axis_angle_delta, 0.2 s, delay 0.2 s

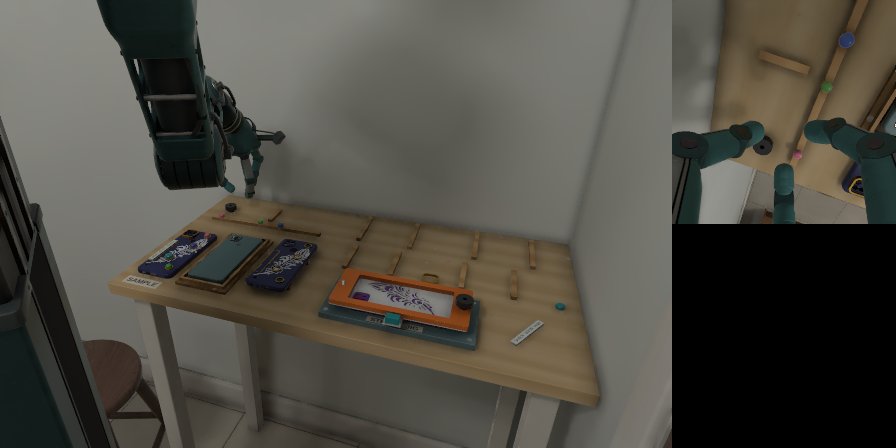R 276 467 83, 8 13 -99, -85 -52 -13, 41, tips 0 -28 152, 25 14 153, -25 14 153. Base. Camera 28 -495 483, 40 80 -46, 89 -45 0

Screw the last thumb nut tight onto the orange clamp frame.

position: -1.9 5.4 -4.1; rotation: -0.40 0.17 0.90 18.4; gripper: 4.0; thumb: 0.0 0.0 0.0; index: 0.0 0.0 0.0; middle: 0.0 0.0 0.0
base: 0.0 0.0 0.0
